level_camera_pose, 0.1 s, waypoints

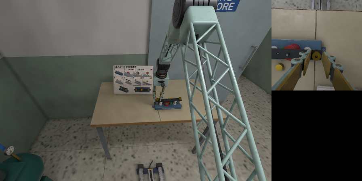R 199 754 823, 0 100 0, -100 0 5, 38. Camera 1670, 0 63 78, 100 0 0
R550688456500600500400500505038

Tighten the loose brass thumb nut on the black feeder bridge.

R550688456499600500430500429038
